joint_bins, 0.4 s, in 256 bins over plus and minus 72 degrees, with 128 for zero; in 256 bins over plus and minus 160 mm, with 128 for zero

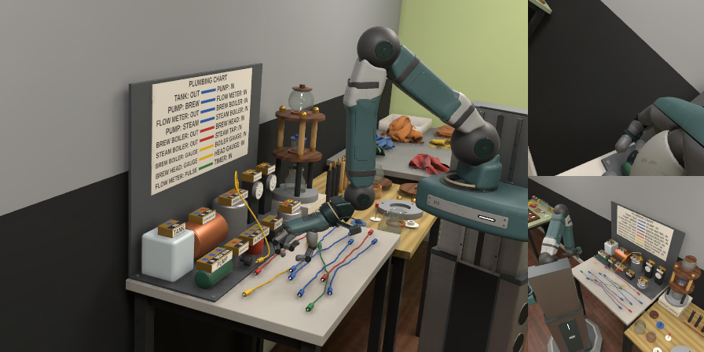R joints 38 45 140 -58 0, 416 -258 151, 22 -17 -96, 76 -59 28, 14, tips 17 26 106, 17 67 108, 6 43 74. Torso joints 779. Base. Camera 1494 722 777, -68 -68 -27, -72 69 6

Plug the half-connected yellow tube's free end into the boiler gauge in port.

128 128 128 128 128 36 128 128 128 128 128 128 128 128 128 128 128 128 105
